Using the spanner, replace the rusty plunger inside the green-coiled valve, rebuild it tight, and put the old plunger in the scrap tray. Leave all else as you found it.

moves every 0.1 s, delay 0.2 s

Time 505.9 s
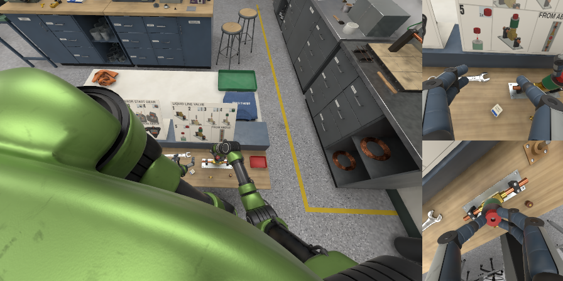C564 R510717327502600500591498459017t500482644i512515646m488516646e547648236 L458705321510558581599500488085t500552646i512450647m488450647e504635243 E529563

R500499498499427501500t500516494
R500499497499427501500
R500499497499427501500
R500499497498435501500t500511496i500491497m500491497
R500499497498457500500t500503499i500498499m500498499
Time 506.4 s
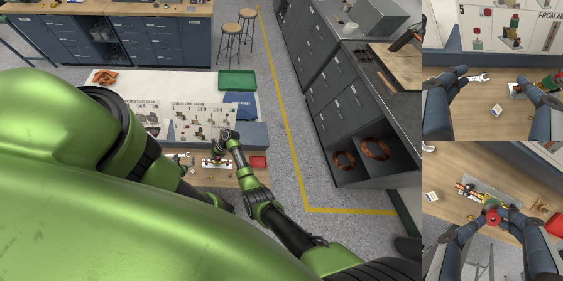C564 R510717327501600501581499558017t500482644i512515646m488516646e544642253 L458705321510558581599500488085t500552646i512450647m488450647e504635244 E529563

R500499497498485500500t500499500i500501500m500501500
R500499498499520499500t500498500i500502500m500502500
R500499499500547499500t500496500i500503500m500503500
R500499499500563500500t500495500i500506500m500505500
R500499499500569501500t500494501i500508500m500506500
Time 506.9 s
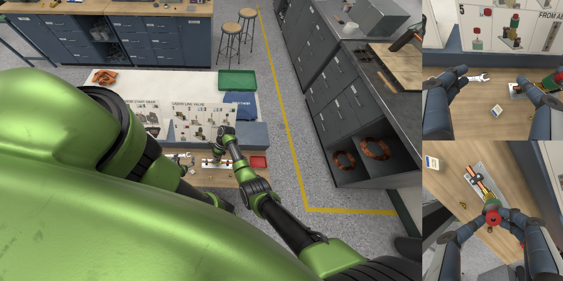C564 R510717326500600500559500581021t500480644i512518646m488518646e541637261 L458705321510558581599500488085t500552646i512450647m488450647e504635243 E529563

R500499499500571501500t500497501i500506500
R499499499500572501500i500503500
R499499499501572501500
R499499500501571500500t500504500i500496500m500496500
R500499500501568500500
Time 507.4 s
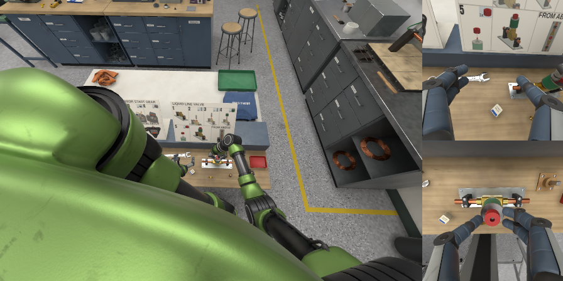C564 R510717327501600499600499494033t500474645i512525646m488524646e546645245 L458705321510558581599500488085t500552646i512450647m488450647e504635244 E529563

R499499500502563500500t500504500i500496500
R499499501503545501500t500504500i500496500m500496500
R499499501503525501500t500499500i500496500
R499499500t500499500i500499500m500500501
Rt500508498i500495499m500495499
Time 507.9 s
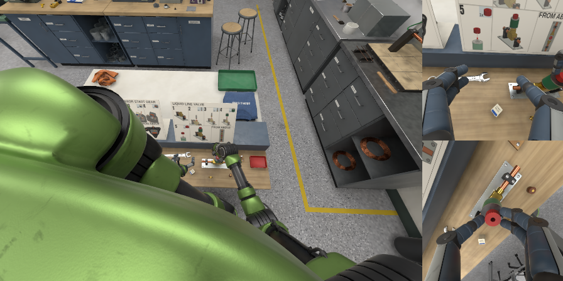C564 R510717327500600499561499420024t500479645i512520646m488519646e547649233 L458705321510558581599500488085t500552646i512450647m488450647e504635244 E529563

Rt500521492i500486495m500486495
Rt500530485i500478490m500477490
R500499499500491499500t500524488i500480491m500480491
R500500498499472499500t500520491i500482493m500482493
R500500497499454500500t500515494i500486495m500485494
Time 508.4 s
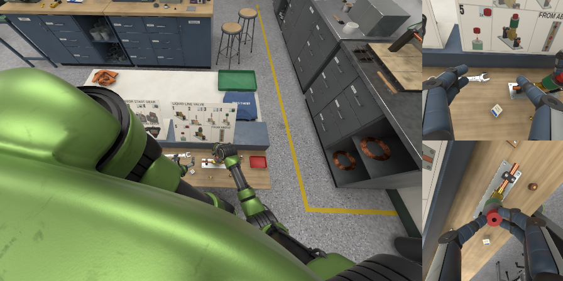C564 R510717327499600500557501418017t500483644i512517646m488518646e547649232 L458705321510558581599500488085t500552646i512450647m488450647e504635243 E529563

R500500497500442500500t500514495i500487496m500486495
R500499497500436501500i500489496m500488496
R500498498500434501500t500514495m500492497
R500498499500434502500m500495498
R500498500500434502500t500513495m500497499
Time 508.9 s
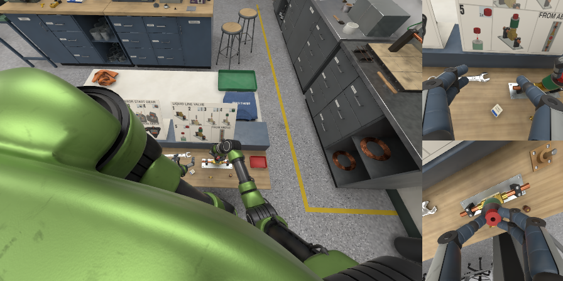C564 R510717327501600500596499473016t500482644i512517646m488513645e547648238 L458705321510558581599500488085t500552646i512450647m488450647e504635243 E529563

R500497501500441502500i500486495m500500501
R500495503500460501500t500512496i500484495m500503501
R499494504
Rt500511497m500506502
Ri500481493
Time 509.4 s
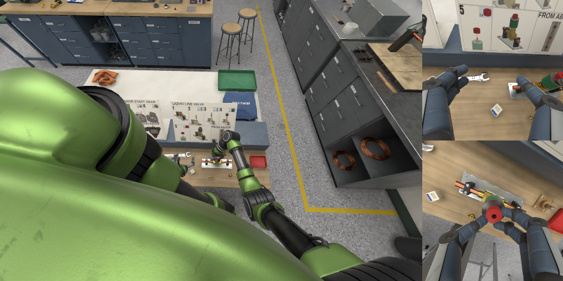C564 R510717326500600500588500548014t500484644i512521647m488507643e545643252 L458705321510558581599500488085t500552646i512450647m488450647e504635244 E529563

Rm500506502
hold
Rt500510496m500501500
R498497504
R498492504
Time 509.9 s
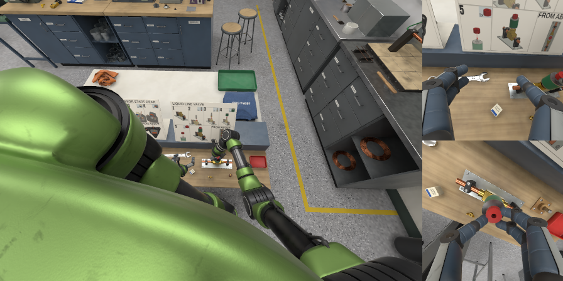C564 R510717326500600499586500551015t500484644i512521647m488512645e544642253 L458705321510558581599500488085t500552646i512450647m488450647e504635244 E529563

R499485503
R509484497501505501500
R524489487500511500500t500509497i500483494m500496499
R538498478500517500500
R545503473500521500500
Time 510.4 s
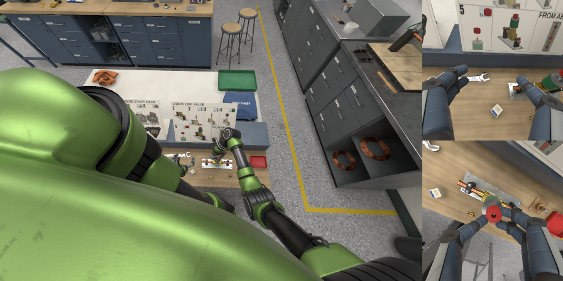C564 R512713325500600500587500549015t500484644i512521647m488512645e545642252 L458705321510558581599500488085t500552646i512450647m488450647e504635243 E529563

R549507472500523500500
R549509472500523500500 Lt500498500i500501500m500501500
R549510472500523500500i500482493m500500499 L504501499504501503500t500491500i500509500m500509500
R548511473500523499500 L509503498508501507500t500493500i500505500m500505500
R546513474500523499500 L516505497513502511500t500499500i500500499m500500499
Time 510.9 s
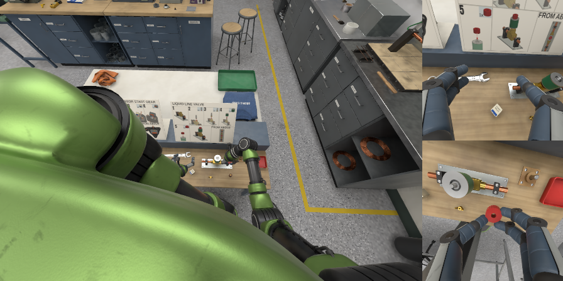C564 R531715316499600500598501521014t500484644i512520647m488509644e552648236 L458705321510557581599500487084t500551646i512450647m488450647e504635244 E529563

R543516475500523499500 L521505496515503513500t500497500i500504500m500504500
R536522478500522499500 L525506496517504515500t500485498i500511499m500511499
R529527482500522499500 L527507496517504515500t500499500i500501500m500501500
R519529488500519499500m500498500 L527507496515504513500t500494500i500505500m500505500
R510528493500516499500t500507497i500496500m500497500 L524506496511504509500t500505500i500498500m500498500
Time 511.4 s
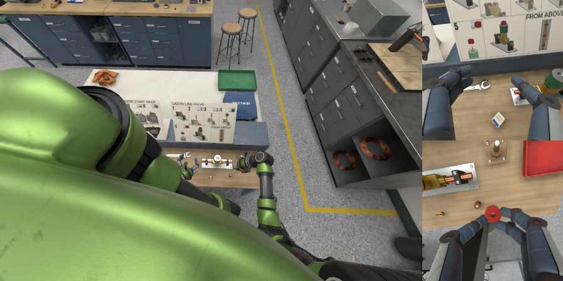C564 R549722306499600500599501488010t500486644i512516645m488509643e554651220 L466706320505542591597519485061t500538645i512460647m488460647e509631243 E529563

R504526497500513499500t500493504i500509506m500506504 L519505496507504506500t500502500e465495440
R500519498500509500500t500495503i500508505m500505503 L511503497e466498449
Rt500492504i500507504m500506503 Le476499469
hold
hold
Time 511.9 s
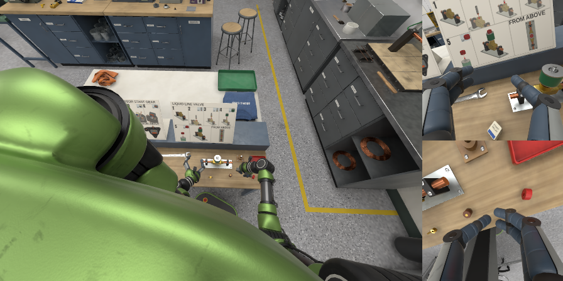C564 R553733303500600499595500468007t500488644i512511646m488512646e554651217 L474708320506530595593532484065t500542645i512459647m488459647e502628227 E528563

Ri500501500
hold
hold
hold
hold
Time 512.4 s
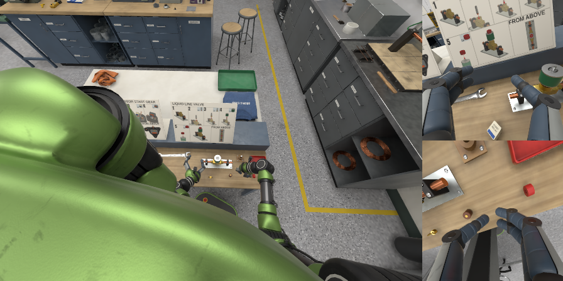C564 R553733303499600499594500467011t500485645i512513647m488514647e554651217 L474709319506530595593532484066t500542645i512459647m488459647e500628224 E529563

hold
R511504500500495500500t500492500i500508500m500507500 L493509513500505496500
R523509500500489500500t500484500i500516500m500516500 L487518528499510492500
R535513500500483500500t500482500i500518500m500518500 L483524545498515488500
R539515501500481500500 L486523555497517486500
